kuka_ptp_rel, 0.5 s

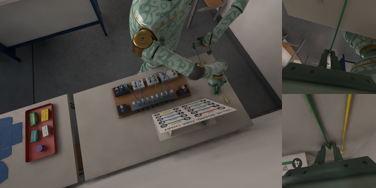R joints 88 -5 -124 65 -145 87 -82, 568 -42 837, 47 -35 -81, 59 81 -1, 24. L joints 104 28 -131 125 -104 85 28, 249 189 892, -40 28 -87, -58 -82 0, 12. Torso joints 344. Base. Camera 373 -605 1801, -25 22 -94, 80 59 -7

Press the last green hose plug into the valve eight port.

R: PTP_REL {A1 -0.42, A2 -0.33, A3 -0.03, A4 -1.09, A5 0.32, A6 -0.28, A7 -0.52}
R: GRIP(0.3)
L: PTP_REL {A1 0.03, A2 0.02, A3 0.00, A4 -0.11, A5 0.07, A6 0.03, A7 -0.17}
L: GRIP(0.0)
